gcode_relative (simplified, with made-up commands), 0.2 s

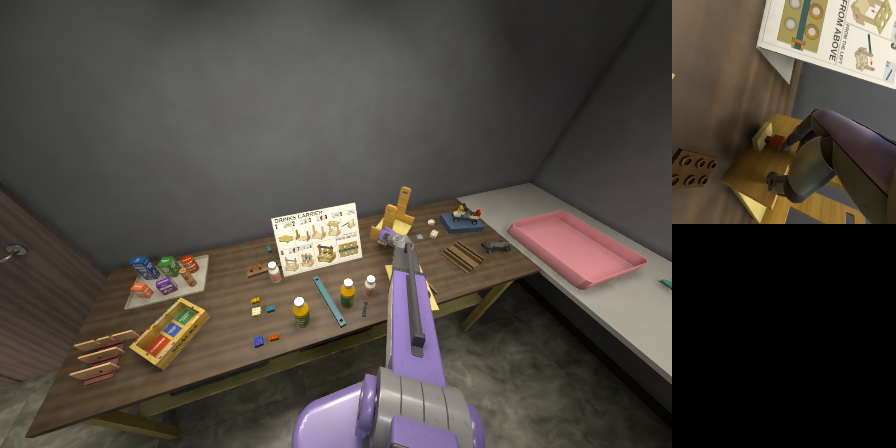R 704 -365 72, 43 -64 -64, 79 61 -8, 19, tips 15 21 122, 14 74 123, 7 37 87, -8 31 78, -18 32 70. Base. Camera 33 145 897, 70 -23 -67, -31 -95 0

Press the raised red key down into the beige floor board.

G91 G1 X1.0 Y-0.4 Z-3.4 A0.0 B0.0 C0.0 S18.6
